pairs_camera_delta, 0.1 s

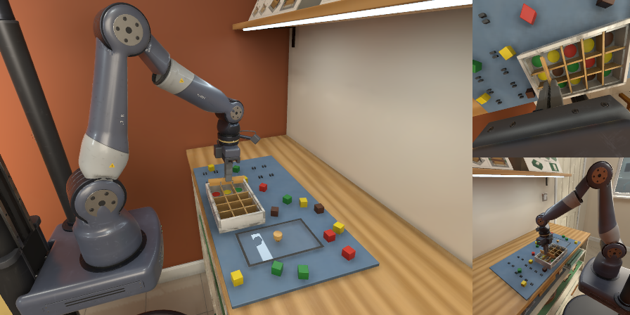R -27 65 862, -3 91 40, 26 40 -88, 3. Base. Camera 509, -5 -91 -42

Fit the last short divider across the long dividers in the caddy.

position x=+0 y=+3 z=+1 grip=-3 | base forward=+0 left=+0 turn_left=+0.0
